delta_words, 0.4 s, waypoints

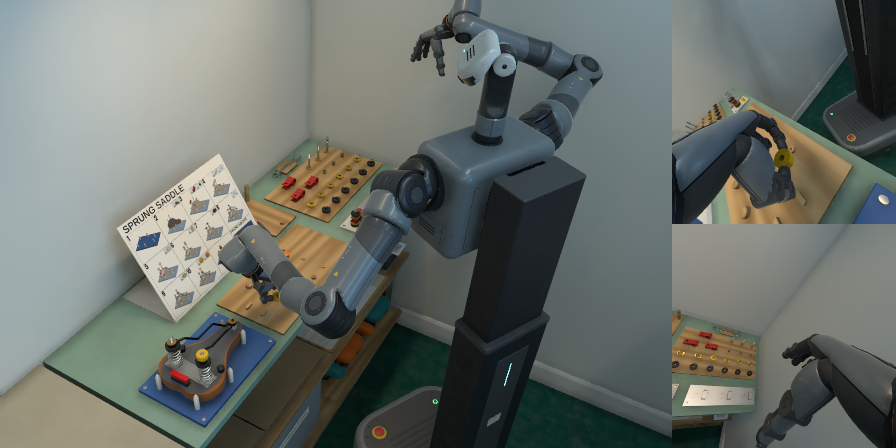R 299 787 1778, 0 100 0, -54 0 84, 96, tips 17 -13 122, 29 106 123, 6 107 125, -18 107 121. L -118 1225 1234, 0 100 -1, -77 0 -64, 10, tips 16 -27 108, 25 -63 109, 6 -44 64, -13 -42 57. Base. Camera 1287, 2 62 79, 100 -3 0

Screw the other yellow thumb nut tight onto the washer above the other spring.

R right 0 tipaway 0 L left 32 up 16 near 32 ccw 25 close 10t502492498i499509496m500500501r500500500 B500500500
